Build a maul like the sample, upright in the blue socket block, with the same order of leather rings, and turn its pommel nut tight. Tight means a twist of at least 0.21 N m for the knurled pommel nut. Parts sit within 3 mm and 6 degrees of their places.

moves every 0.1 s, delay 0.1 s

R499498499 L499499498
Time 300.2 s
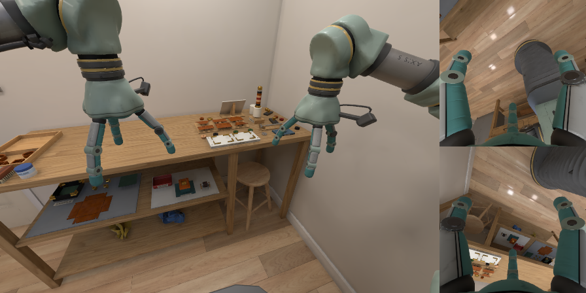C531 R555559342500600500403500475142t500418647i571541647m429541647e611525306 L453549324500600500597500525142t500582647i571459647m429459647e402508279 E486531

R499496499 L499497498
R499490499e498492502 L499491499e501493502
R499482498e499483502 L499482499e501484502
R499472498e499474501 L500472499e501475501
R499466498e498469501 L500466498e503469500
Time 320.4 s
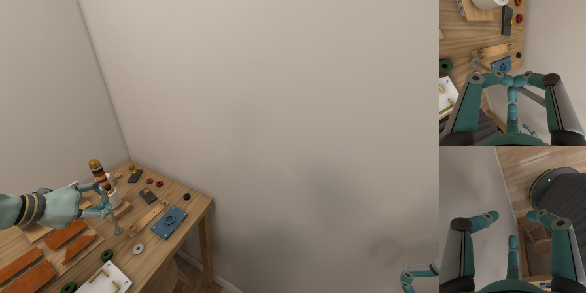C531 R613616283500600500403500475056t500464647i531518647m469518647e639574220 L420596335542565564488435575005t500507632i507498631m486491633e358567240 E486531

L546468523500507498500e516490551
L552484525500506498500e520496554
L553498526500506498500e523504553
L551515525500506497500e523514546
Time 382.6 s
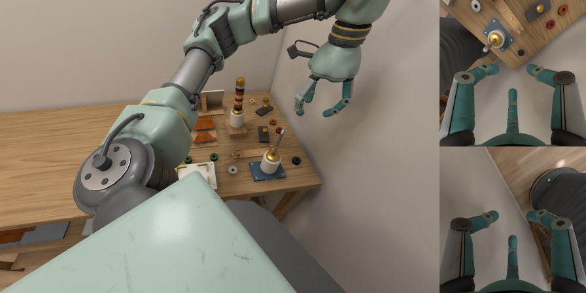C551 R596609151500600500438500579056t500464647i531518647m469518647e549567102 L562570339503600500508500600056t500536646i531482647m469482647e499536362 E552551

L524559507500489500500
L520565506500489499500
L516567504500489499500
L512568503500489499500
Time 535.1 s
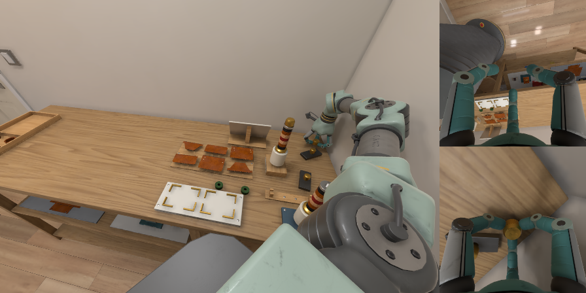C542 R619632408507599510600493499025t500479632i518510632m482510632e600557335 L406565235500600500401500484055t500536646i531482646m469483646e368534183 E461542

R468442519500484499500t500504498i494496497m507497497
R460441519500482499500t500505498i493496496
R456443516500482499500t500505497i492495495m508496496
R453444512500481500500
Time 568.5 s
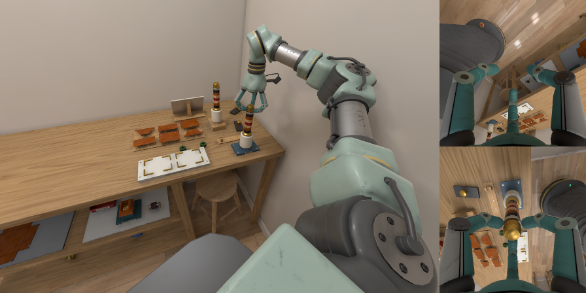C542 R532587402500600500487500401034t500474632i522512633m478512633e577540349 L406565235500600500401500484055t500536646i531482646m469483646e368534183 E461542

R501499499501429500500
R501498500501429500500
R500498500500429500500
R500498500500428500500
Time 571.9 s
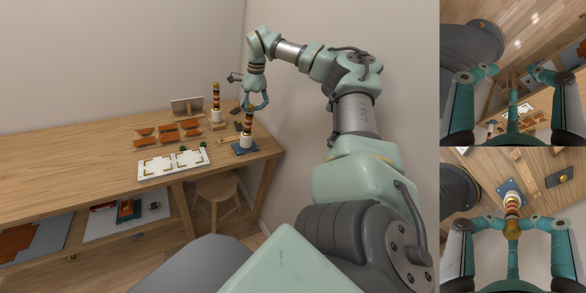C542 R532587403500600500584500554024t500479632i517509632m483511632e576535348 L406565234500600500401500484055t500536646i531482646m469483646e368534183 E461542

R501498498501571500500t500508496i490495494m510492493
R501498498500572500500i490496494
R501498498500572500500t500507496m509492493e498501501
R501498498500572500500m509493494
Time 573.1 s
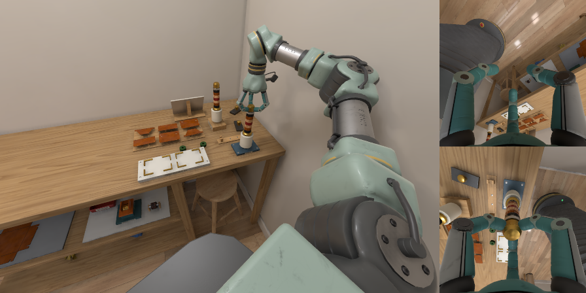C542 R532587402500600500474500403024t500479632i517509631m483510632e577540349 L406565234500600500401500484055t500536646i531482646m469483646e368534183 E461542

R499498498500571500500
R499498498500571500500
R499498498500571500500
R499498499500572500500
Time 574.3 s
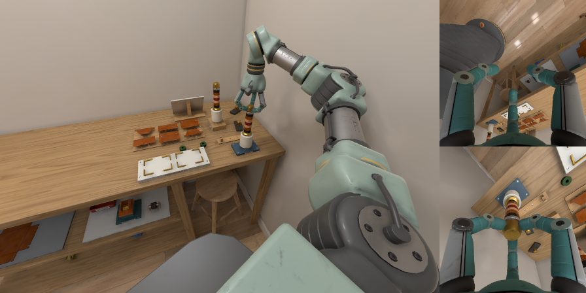C542 R531587403500600500453500588024t500479632i517509631m482510632e575548351 L406565234500600500401500484055t500536646i531482646m469483646e368534183 E461542

R500498499500539500500
Rt500506497i493498497m507493495
Rt500505497i495499498m505494496
hold
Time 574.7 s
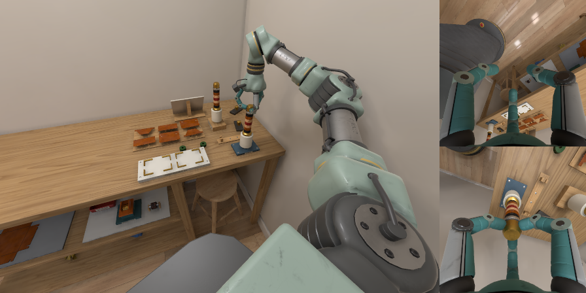C542 R531587403500600500485500599024t500479632i517509632m482510632e574549351 L406565234500600500401500484055t500536646i531482646m469483646e368534183 E461542

hold
Rt500504498i496498498m505496497
Rt500501499i499499499m502499499
Rt500499500i501500500m500501500
Rt500498500i502501500m498501500
Rt500497500i503502500m497501500
hold
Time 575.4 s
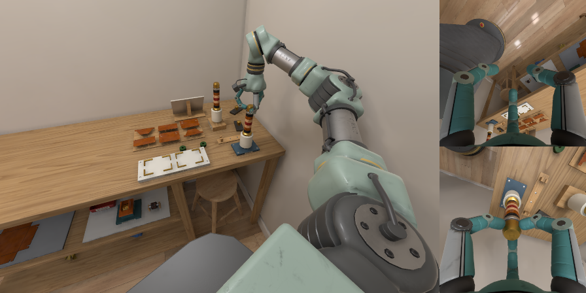C542 R531587403500600500485500599028t500477632i518510632m480511632e574549351 L406565234500600500401500484055t500536646i531482646m469483646e368534183 E461542

Rt500498500m498501500
Ri502501500
R500498498500496500500i502501500
R500498498500478500500m500501500
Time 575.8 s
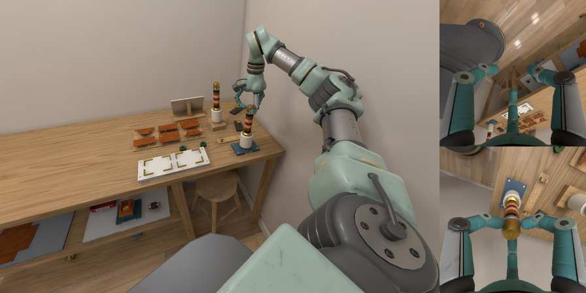C542 R531587403500600500485500599033t500475632i521512632m478512632e574549351 L406565234500600500401500484055t500536646i531482646m469483646e368534183 E461542

R500498497501456500500
R500499497501439500500
R501499497500431500500
R501498497500429500500
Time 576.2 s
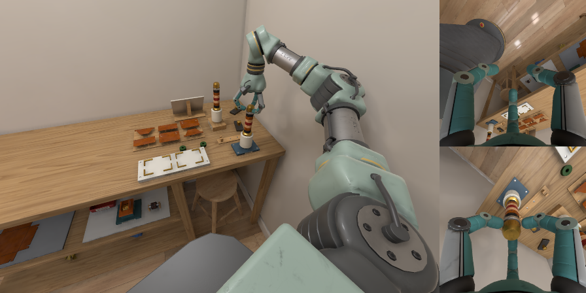C542 R531587402500600500434500575034t500474632i522512632m478512632e575547351 L406565234500600500401500484055t500536646i531482646m469483646e368534183 E461542

R501498498500429500500
R500498498500429500500
R500499498500429500500
R501499498500429500500
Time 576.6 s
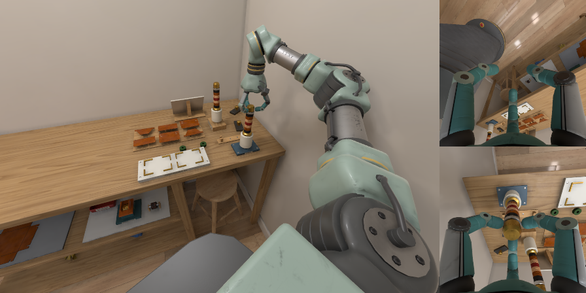C542 R531587402500600500400500506034t500474632i522512632m478512632e576545350 L406565234500600500401500484055t500536646i531482646m469483646e368534183 E461542

R501498498500429500500
R502498498500429500500
R502498498500428500500
R502498499501428500500
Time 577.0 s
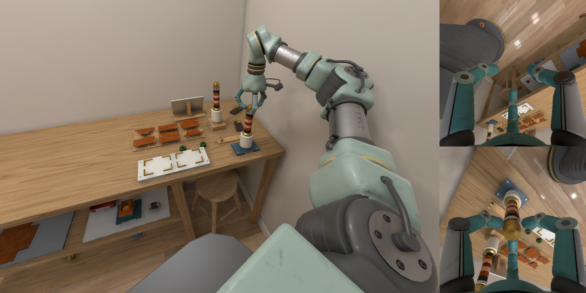C542 R532587402500600500426500433034t500474632i522512632m478512632e577542349 L406565234500600500401500484055t500536646i531482646m469483646e368534183 E461542

R501499499501428500500
R501498499501429500500
R501499499500429500500
R501498500500429500500
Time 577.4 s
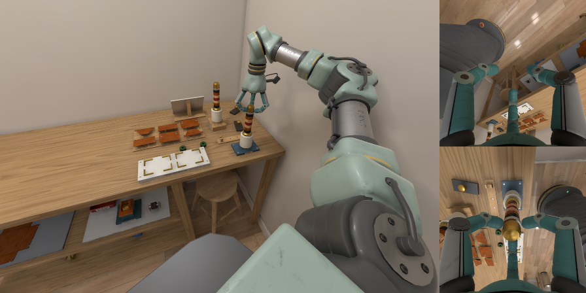C542 R532587402500600500497500400034t500474632i522512632m478512632e577540349 L406565235500600500401500484055t500536646i531482646m469483646e368534183 E461542

R501498500500429500500
R500498500500429500500
R500498500500428500500
R500498500500428500500
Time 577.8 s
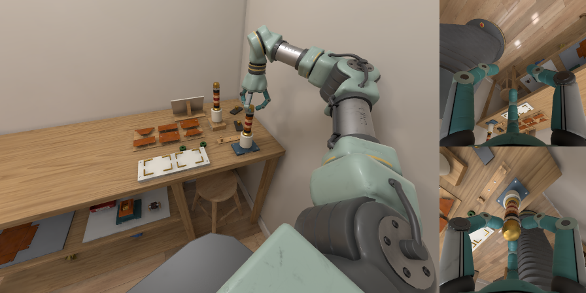C542 R532587402500600500569500428034t500474632i522512632m478512632e577538349 L406565235500600500401500484055t500536646i531482646m469483646e368534183 E461542

R500498500501428500500
R500498499501429500500
R499498499501429500500
R499499499500429500500
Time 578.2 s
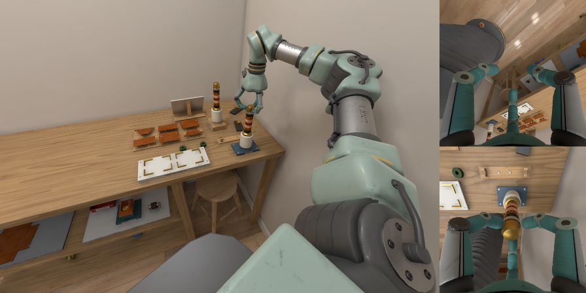C542 R532587403500600500600500500034t500474632i522512632m478512632e577537348 L406565234500600500401500484055t500536646i531482646m469483646e368534183 E461542

R499499499500429500500
R499499499500429500500
R499498499500428500500
R499498498500428500500
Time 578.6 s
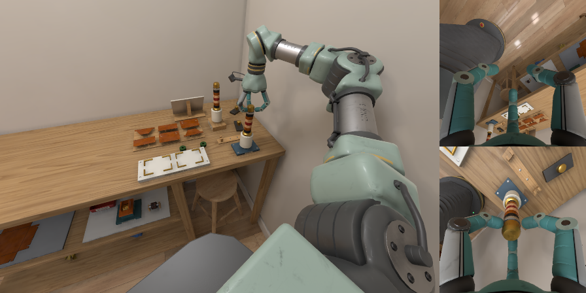C542 R532587403500600500570500571034t500474632i522512632m478512632e576535348 L406565235500600500401500484055t500536646i531482646m469483646e368534183 E461542

R499498498500432500500
R500498498500451500500
R500498498500473500500
R500499498500490500500
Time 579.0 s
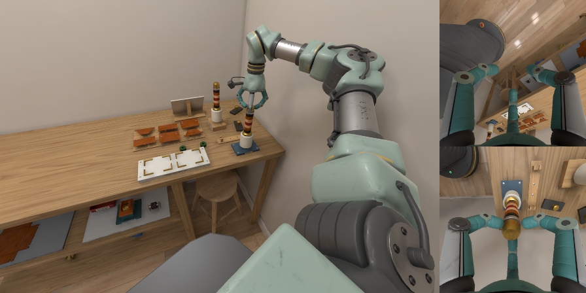C542 R531587403500600500516500599034t500474632i522512632m478512632e576533348 L406565234500600500401500484055t500536646i531482646m469483646e368534183 E461542

hold
hold
hold
Rt500505500i496498500m504498500
hold
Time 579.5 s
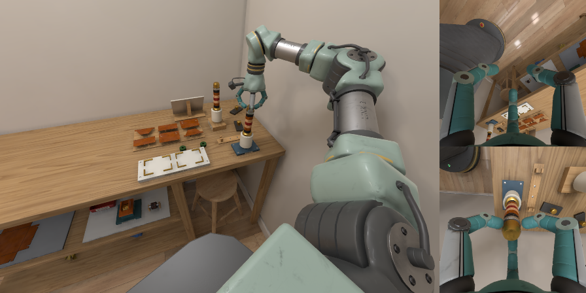C542 R531587403500600500513500599033t500475632i521512632m479512632e576534348 L406565234500600500401500484055t500536646i531482646m469483646e368534183 E461542

Rm504498500
Rt500499500i500500501m500499500
Rt500504497i494497496m507495495
Rt500509494i487493491m514491490
Rt500513492i483490487m518489486
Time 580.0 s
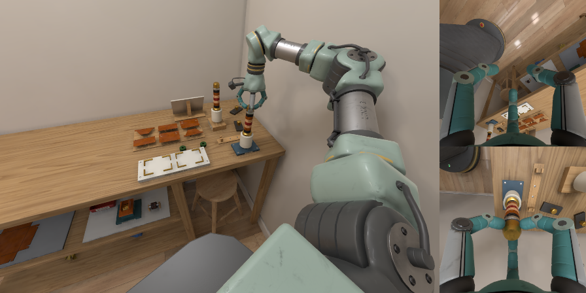C542 R531587403500600500514500599026t500478632i517510631m482511632e576534348 L406565235500600500401500484055t500536646i531482646m469483646e368534183 E461542

Rt500511494i487493491m514491490
Rt500508497i491495495m510494494
Ri492495495
R500497499501512500500t500507497
R501498499500533500500i493495496m509494494
R501498499500554500500t500506497i493496496
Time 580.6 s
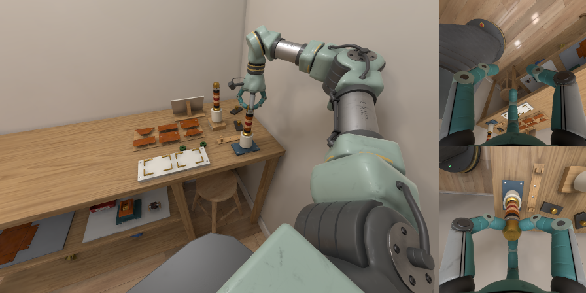C542 R531587403500600500519500598025t500479632i517509631m483511632e576534348 L406565234500600500401500484055t500536646i531482646m469483646e368534183 E461542

R501498499500566500500m508494495
R501498499500570500500t500505497i493497496
R501498499500571500500t500506497
R502498499500572500500t500507496i492496495m509493493
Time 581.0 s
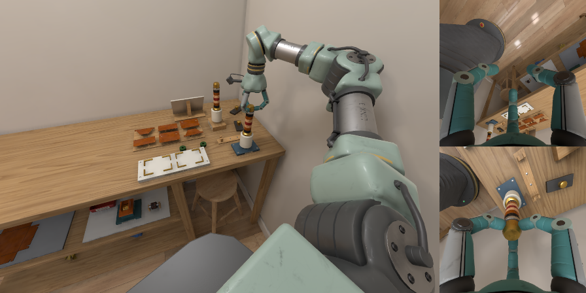C542 R531587403500600500578500562025t500479632i517509631m483511632e576536348 L406565234500600500401500484055t500536646i531482646m469483646e368534183 E461542

R502498499500572500500i491495494m510492492
R501498498500571500500t500508495i490495494m511491492e499502501
R501498497500571500500
R501498497500571500500
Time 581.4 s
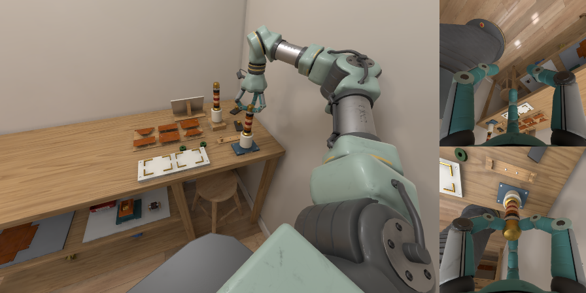C542 R532587403500600500599500487024t500479631i517509631m483511632e577537348 L406565234500600500401500484055t500536646i531482646m469483646e368534183 E461542

R501498497500572500500t500505497i494497497m507493495
R501498497500572500500
R500498497500572500500m506493495
R500498497500572500500i494498497
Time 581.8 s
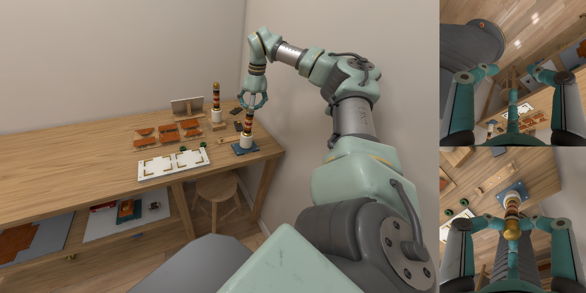C542 R532588402499600500560500420025t500478632i517509631m483511632e577539349 L406565234500600500401500484055t500536646i531482646m469483646e368534183 E461542

R500498498500571500500
R500498498500571500500i493499496
R499498498500572500500t500506497
R499498498500572500500t500507496i491498495m507492495
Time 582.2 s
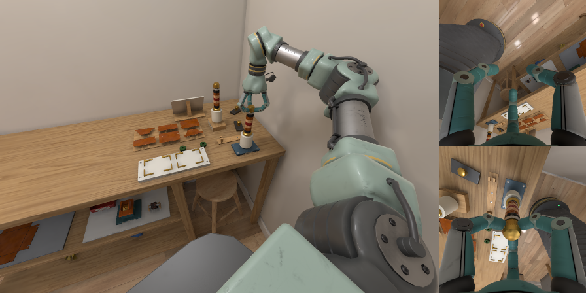C542 R532588402499600500485500401024t500478631i518508631m483511631e577541349 L406565234500600500401500484055t500536646i531482646m469483646e368534183 E461542

R499498497500572500500t500508495i489498494m508490493
R501498499500481500500t500509495i488498494m508488493
Rm506486493
Ri490499495m505484493
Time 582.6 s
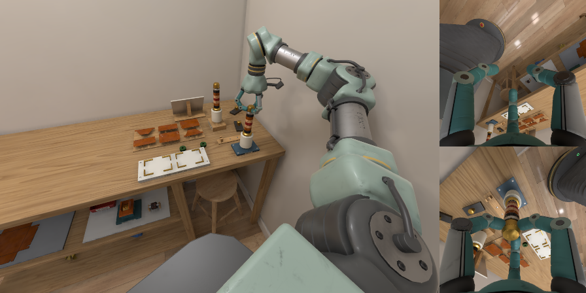C542 R532588402500600500436500423024t500478632i516508631m485514631e577542349 L406565234500600500401500484055t500536646i531482646m469483646e368534183 E461542

hold
Rt500510494i495496497m510488492
Rt500507496i501497500m507491495
Rt500508495i501496499m509491494
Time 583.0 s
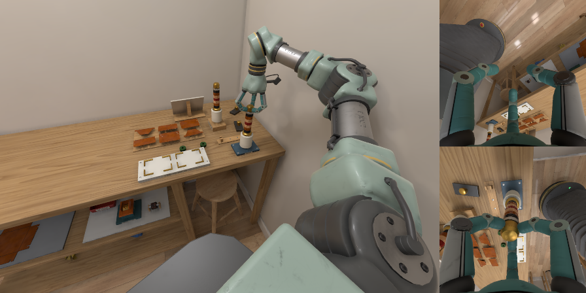C542 R532587402499600500472500404024t500477632i512510630m480510632e577541349 L406565235500600500401500484055t500536646i531482646m469483646e368534183 E461542

Rt500509494i499495498m510490492
R500499498500504500500t500511493i496495496m512489491
R500499498500510500500m512488490
R500499498500515500500t500510494i497497498m510489492
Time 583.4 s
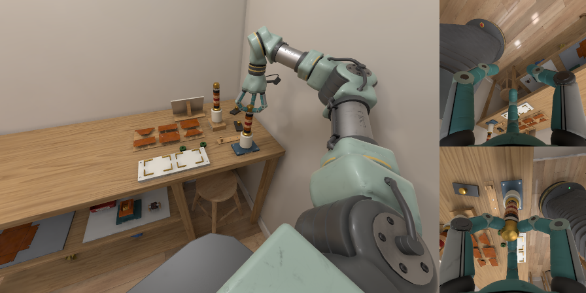C542 R532588402499600500470500405024t500477632i514508630m481511632e577542349 L406565235500600500401500484055t500536646i531482646m469483646e368534183 E461542

R500499498500519500500t500508495i500499500m507490494
R500499498500520500500
R500499498500521500500t500509494i498498499m509489493
R500499499500521500500m508489494
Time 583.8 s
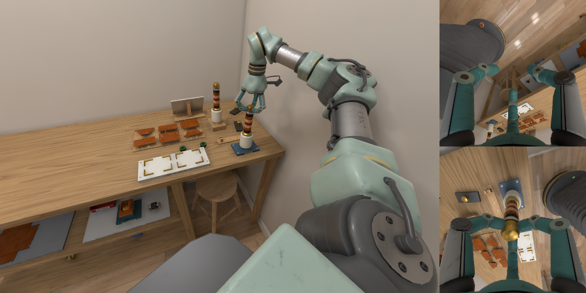C542 R532588402499600500452500412025t500478632i515508631m482510632e577542349 L406565235500600500401500484055t500536646i531482646m469483646e368534183 E461542

R500498499500521500500t500510494i495498498m508489493
R500498499500521500500i493498497m509487492
R500498498500521500500t500511493i492498496
R500498498500521500500
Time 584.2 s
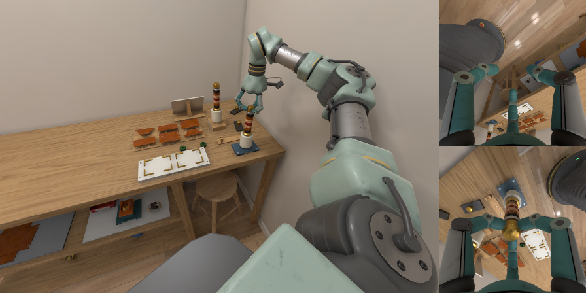C542 R532588402499600500433500426024t500479631i517507631m482509631e577543349 L406565235500600500401500484055t500536646i531482646m469483646e368534183 E461542

R500498498500521500500i490498495
R500498498500518500500
R500498498500512500500
Ri488499494
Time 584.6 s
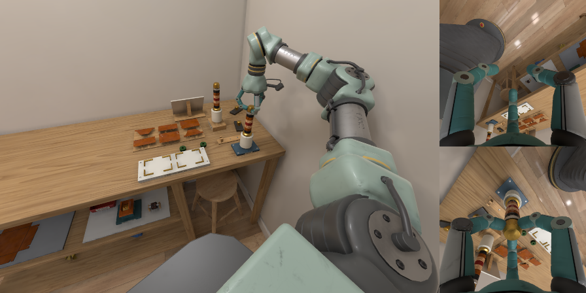C542 R532588402499600500419500442024t500479631i519506631m483509631e577543349 L406565234500600500401500484055t500536646i531482646m469483646e368534183 E461542

hold
hold
Rt500508495i490498495m508493494
Rt500503498i496500498m503497498
Rt500499500i501500500m499500500
